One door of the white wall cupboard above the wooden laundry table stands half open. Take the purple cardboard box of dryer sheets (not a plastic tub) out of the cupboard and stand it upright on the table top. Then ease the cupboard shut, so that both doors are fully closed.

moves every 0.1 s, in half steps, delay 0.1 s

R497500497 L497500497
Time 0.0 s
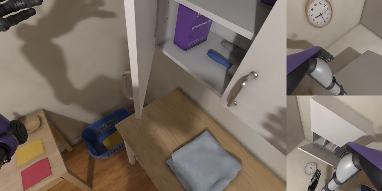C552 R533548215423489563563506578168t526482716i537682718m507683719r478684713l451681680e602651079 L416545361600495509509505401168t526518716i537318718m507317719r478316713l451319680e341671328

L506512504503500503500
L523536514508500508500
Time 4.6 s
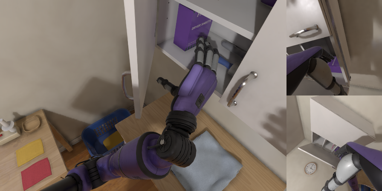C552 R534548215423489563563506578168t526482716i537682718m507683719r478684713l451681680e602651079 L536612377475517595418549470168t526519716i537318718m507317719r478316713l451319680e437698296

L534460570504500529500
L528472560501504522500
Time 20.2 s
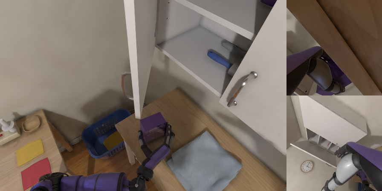C552 R533576215423489563562506578168t526481716i537682718m507683719r478684713l451681680e604676075 L509744369479500598402500479140t528494719i537323720m507332719r479331713l452330685e370745290

hold
L497500499t501486501i499506502m500505500r500502500
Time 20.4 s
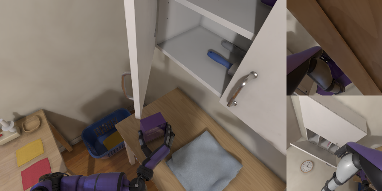C552 R533576215423489563563506578168t526481716i537682718m507683719r478684713l451681680e604676075 L509744369479500598402499479140t528494719i537323720m507332720r479331713l452330685e370745290

L497502499t499500500i501500500m500501500r501500500
Lt500501500i501500500m500499500r500498500l500498500
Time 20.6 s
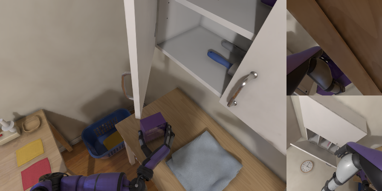C552 R533576215423489563562506578168t526481716i537682718m507683719r478684713l451681680e604676075 L509744369479500598402500479142t528495719i537322720m507332720r479331713l452330685e370745290

Lt501501500i500499500m500497500r500497500l500497499
L496500500500500500500t501501500i500498499m500496500r500496500l501500500
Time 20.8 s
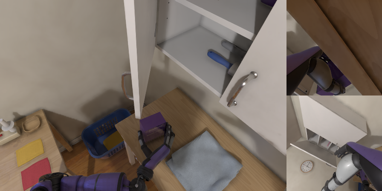C552 R534576215423489563563506578168t526481716i537682718m507683719r478684713l451681680e604676075 L509744369479500598402500479145t527498718i537322720m507331720r479329713l451329685e370745290

L496500500t501511500i500498499m500492500r500492500l500495497
Lt500512500i500497499m500493500l500493496
